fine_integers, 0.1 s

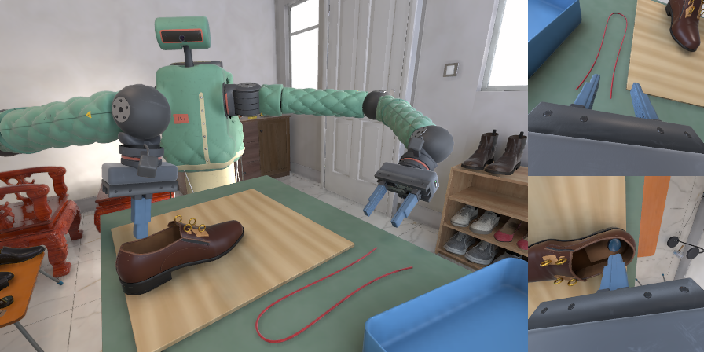R 872 48 110, 14 -16 -98, 63 -75 21, 0. L 820 518 81, 44 -69 -58, -84 -54 0, 52. Base. Camera 1296 260 344, -95 3 -32, 5 100 -5
87224,4756,11001,27630,10112,1105,0,81971,51762,8099,21505,-11798,11143,5204,0,0,0

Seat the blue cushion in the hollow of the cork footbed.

87339,4748,10552,27759,10159,1042,0,81961,51760,8103,21501,-11793,11142,5204,0,5,1
